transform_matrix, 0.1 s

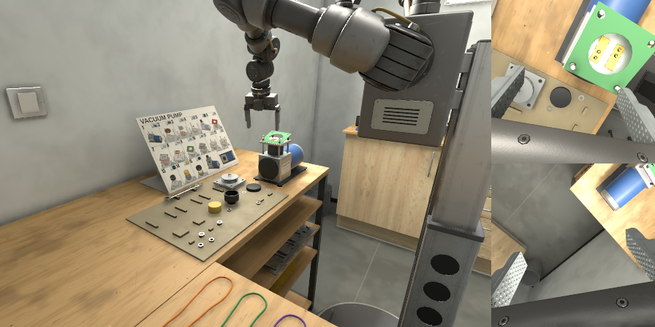R 338 -302 532, 0 0 -100, 53 85 1, 110. L 507 4 230, 5 -22 -97, -98 -22 0, 102. Base. Camera -8 886 444, 53 -78 -34, -83 -56 0
right matrix: -0.849 0.529 0.004 0.338 0.529 0.849 0.004 -0.302 -0.001 0.005 -1.000 0.532; gripper: 0.110
left matrix: 0.214 -0.975 0.053 0.507 -0.950 -0.221 -0.220 0.004 0.226 -0.004 -0.974 0.230; gripper: 0.102
base: 0.000 0.000 0.000

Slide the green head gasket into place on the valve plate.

right matrix: -0.849 0.529 0.004 0.338 0.529 0.849 0.004 -0.302 -0.001 0.006 -1.000 0.532
left matrix: -0.005 -1.000 0.003 0.480 -0.965 0.004 -0.264 -0.029 0.264 -0.004 -0.965 0.220
